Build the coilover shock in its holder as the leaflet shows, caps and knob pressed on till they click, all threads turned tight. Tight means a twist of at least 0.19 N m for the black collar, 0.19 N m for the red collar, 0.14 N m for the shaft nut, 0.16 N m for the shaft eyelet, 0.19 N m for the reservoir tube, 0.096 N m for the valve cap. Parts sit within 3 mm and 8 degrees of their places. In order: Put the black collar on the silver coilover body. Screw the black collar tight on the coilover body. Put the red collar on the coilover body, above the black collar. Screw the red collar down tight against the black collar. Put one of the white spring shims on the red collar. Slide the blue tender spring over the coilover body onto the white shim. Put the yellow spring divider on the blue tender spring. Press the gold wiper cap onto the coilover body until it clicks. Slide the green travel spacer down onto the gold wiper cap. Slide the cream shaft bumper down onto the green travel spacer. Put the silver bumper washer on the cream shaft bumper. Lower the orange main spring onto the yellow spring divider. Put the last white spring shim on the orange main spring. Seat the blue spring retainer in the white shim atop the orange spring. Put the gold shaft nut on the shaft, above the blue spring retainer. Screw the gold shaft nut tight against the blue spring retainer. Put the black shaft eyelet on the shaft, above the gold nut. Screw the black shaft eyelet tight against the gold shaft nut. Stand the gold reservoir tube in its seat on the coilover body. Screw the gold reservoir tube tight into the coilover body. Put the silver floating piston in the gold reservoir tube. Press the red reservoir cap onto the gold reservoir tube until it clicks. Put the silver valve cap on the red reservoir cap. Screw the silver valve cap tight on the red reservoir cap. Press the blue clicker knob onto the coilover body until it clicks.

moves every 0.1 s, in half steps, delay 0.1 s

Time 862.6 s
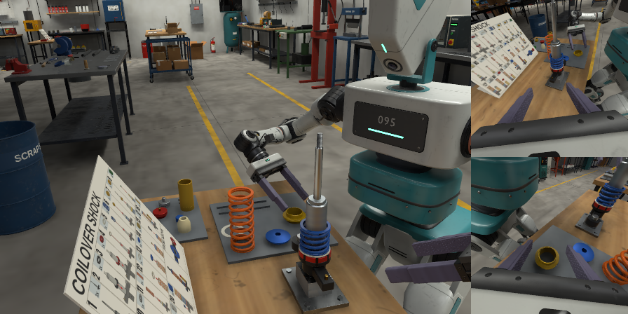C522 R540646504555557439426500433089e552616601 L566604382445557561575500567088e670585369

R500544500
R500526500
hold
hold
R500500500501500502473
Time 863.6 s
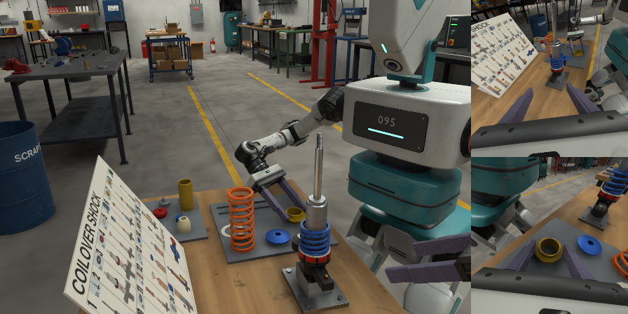C522 R540652504555558439426500433071e554617600 L566604382445557561575500567088e670585369

hold
hold
R499476498
R497450495499500498500
R492432482498498497500
R484420463494496494500
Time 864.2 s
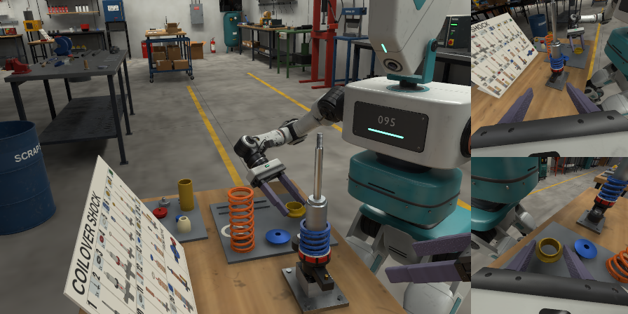C522 R539643502556557439426500433071e549615600 L566604382445557561575500567088e669585369

R476420445492496493500
R469424433491496492500e412472467
R470420427490498490500
R472414426489498493500
R481408430490500494500
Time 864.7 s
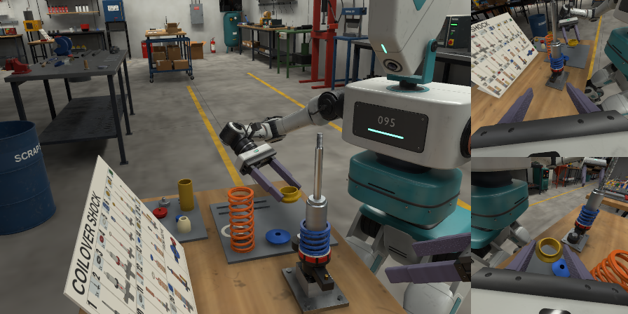C522 R531621485562548438429500429071e527610588 L566604382445557561575500567088e669586369

R491402436
R504396447497504499500
R519392457501506502500
R531388466505510504500
R540384473506510506500
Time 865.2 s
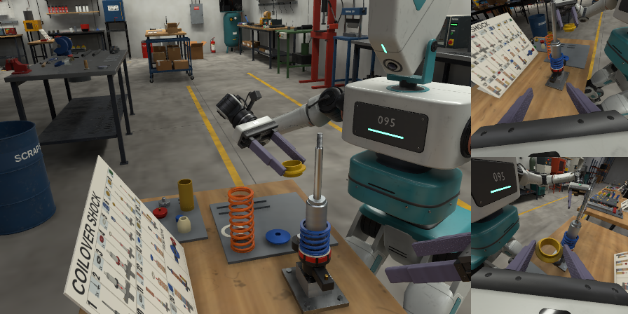C522 R535589471558550435425500434071e512604572 L566604382445557561575500567088e669586369

R542384476506510506500
R538384474507512505500
R526390460506512506500
R509398442504512502500
R494412425503512501500
